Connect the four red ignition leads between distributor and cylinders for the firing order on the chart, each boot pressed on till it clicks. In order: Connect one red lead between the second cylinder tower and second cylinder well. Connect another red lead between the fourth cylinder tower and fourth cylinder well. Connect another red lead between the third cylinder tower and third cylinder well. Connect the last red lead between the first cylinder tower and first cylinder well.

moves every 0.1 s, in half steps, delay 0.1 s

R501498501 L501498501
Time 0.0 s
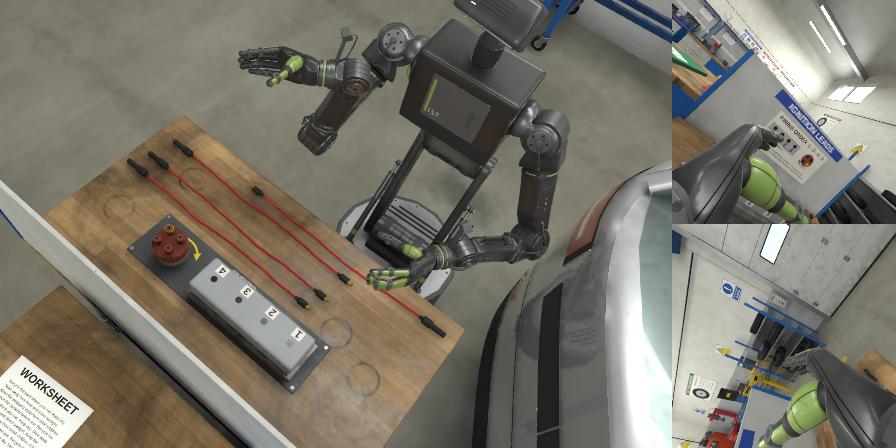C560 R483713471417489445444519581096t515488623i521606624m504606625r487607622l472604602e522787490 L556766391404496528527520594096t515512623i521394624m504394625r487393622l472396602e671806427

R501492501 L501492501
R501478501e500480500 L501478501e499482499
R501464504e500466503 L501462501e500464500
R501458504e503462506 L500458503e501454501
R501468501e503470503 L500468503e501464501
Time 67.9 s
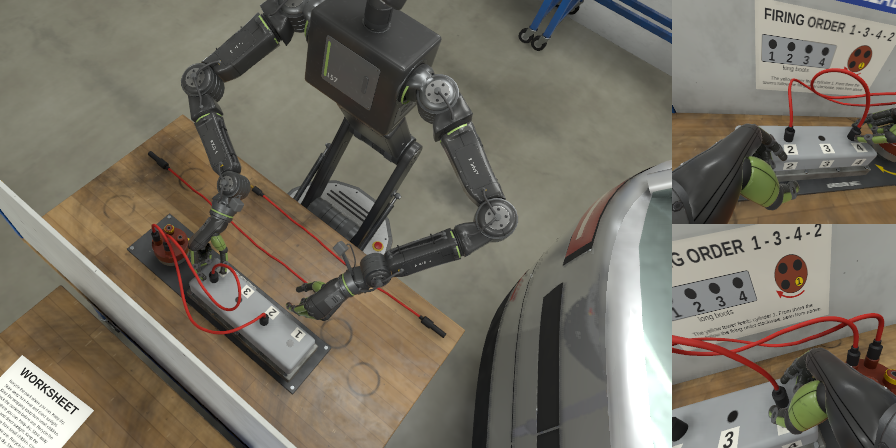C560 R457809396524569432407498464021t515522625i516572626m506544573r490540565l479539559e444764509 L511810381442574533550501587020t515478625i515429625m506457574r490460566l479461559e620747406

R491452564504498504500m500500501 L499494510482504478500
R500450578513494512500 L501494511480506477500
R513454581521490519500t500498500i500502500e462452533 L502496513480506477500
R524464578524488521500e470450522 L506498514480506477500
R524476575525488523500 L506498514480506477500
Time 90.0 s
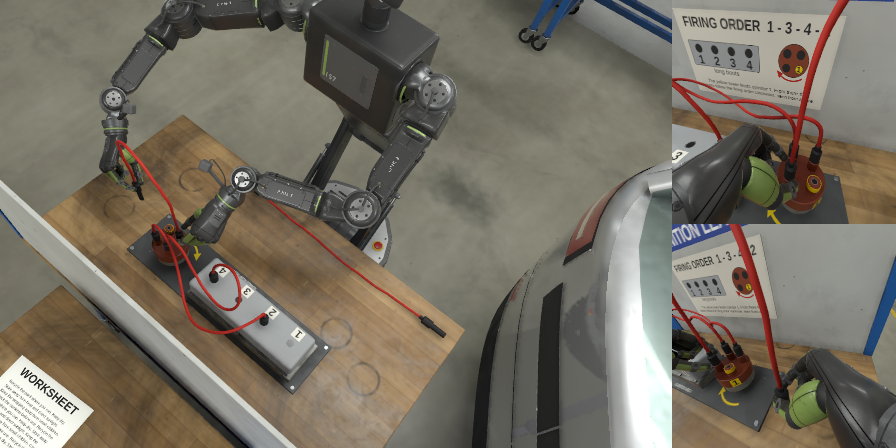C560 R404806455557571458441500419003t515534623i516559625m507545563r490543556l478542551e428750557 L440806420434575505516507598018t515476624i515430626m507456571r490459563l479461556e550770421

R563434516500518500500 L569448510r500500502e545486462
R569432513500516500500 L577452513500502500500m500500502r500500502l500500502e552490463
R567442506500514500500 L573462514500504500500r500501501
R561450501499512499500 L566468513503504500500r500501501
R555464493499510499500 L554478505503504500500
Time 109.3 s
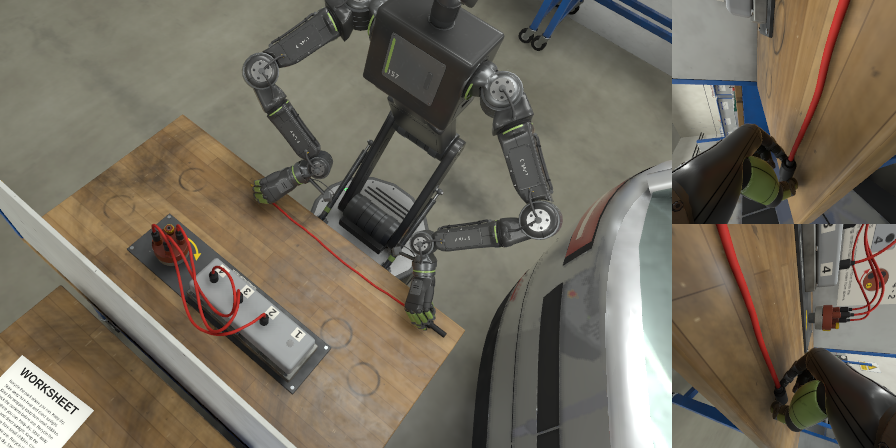C560 R483837475445570545436500423010t515529624i515563626m507543574r490540566l479539560e482756514 L603838378555570456563500578011t515472624i515436626m506456574r490460566l479461559e653756414

Ri501494500 Lt500495499i501508498
Rt501500500i500497499 Lt501483495i503519493m500500498r500500498l500500498
Rt501511497i502487495m500500499r500501499l500500499 Lt503471488i505528486m500500497r500500497
Rt502523491i504476489m500500497r500500497l501500497 L499498501t504468486i506529485m500500497l501500497
Rt504532486i506471485 Lt504467486i505529485m500500497r500500497
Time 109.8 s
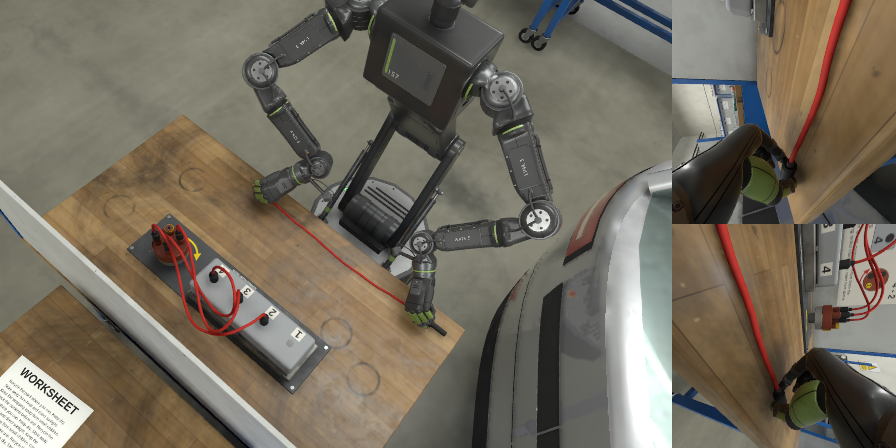C560 R483837475445570545436500423006t515530624i516558625m507544573r490540565l479539559e482756514 L603838378555571456563500578006t515469624i517441625m506456572r490460564l479461558e653756414

Rm500500497r500500497l501501497 Lt504470487m500500497r500500497l501500498
Rt505528488i502472485m500500497r500500497l501500497 Li505528486m500500497r500500497l500500498
Rt506527489m500500497r500500497l500500498 Lt504472488m500500497r500500497l500500498
Ri505473486m500500497r500500497l500500498
Rt507527488m500500497r500500497l500500498 Lm500500497r500499497l500499498
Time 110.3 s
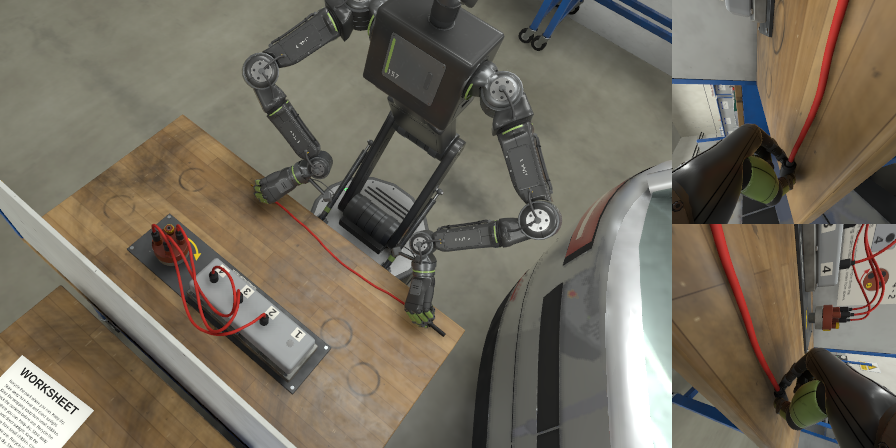C560 R483837475445570545436500423000t513534623i517556624m507544568r491540560l479539555e482756514 L603838378555571456563500578003t515466623i517442625m506456567r490460560l479461554e653756414

R499494501499502499500 L500492503500500503500
R499484501493502496500m500500497r499501498l500501498 L499482501502498507500t505472488m500500497l500499498
R496466502485506492500 L497466500504494514500r499499498
R494446500477510487500 L497448500507490525500
R492430500471512482500m500501498r500501499l500501499e463456545 L496434499510488533500m500499499r500499499l500499499e544456505
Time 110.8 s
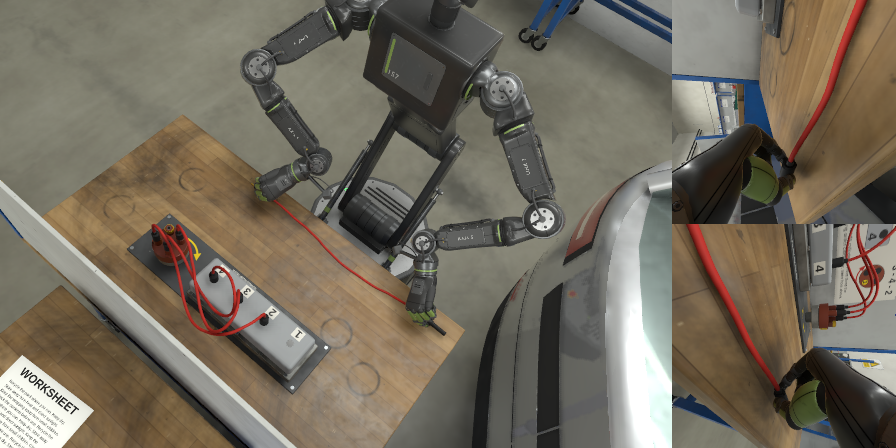C560 R482832475449576542434497425000t514535623i517556624m507544564r490541557l479540552e478752519 L602834378551576459560503580003t515467623i517442625m506456564r490459557l479459552e658752414

R492422500469512481500e462452552 L496426499512488535500e547452507
R487424496469512481500e466456556 L490426494512488535500r500498499e544458510
R480430490469512481500t507527488r500502499l500501499e472462558 L481430488513488536500e535466509
R468440482466514481500e476466557 L469438483512488538500
R459454474466514481500e482476553 L458452476511488536500
